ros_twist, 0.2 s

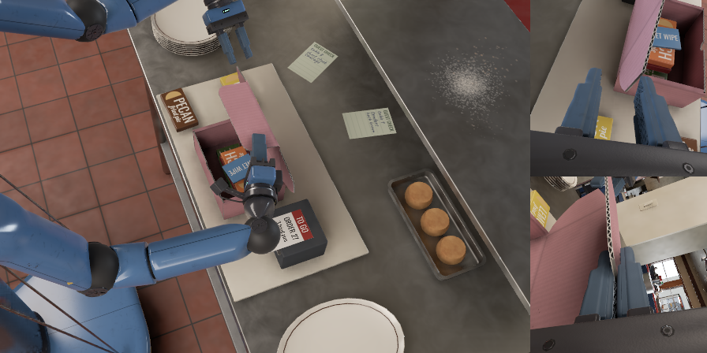R 610 -73 250, 34 94 -6, 17 0 99, 7. L 670 197 211, 8 -82 -57, -99 -11 0, 33. Base. Camera 324 -723 1327, 22 45 -86, 93 -37 4

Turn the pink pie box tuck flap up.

right_twist: {linear: {x: -0.003, y: 0.003, z: -0.029}, angular: {x: -0.03, y: -0.76, z: 0.00}}
right_gripper: {position: 0.000}
left_twist: {linear: {x: 0.000, y: 0.000, z: 0.000}, angular: {x: 0.00, y: 0.00, z: 0.00}}
left_gripper: {position: 0.033}
cmd_vel: {linear: {x: 0.000, y: 0.000}, angular: {z: 0.00}}
